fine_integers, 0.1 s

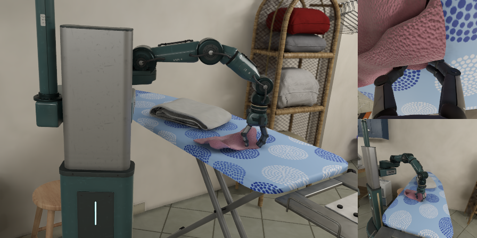R 104 -552 917, 0 3 -100, 20 -98 -3, 35, tips 0 -26 122, 10 24 123, -10 24 123. Camera -1167 -163 1385, 95 -8 -29, -6 -100 6
10381,-55235,91668,-30939,-3126,2,3523,0,-2571,12221,967,2426,12283,-967,2357,12291

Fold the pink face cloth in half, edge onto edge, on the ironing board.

10369,-55098,91395,-30904,-3146,-9,2838,0,-2127,12220,967,2076,12281,-967,2000,12282
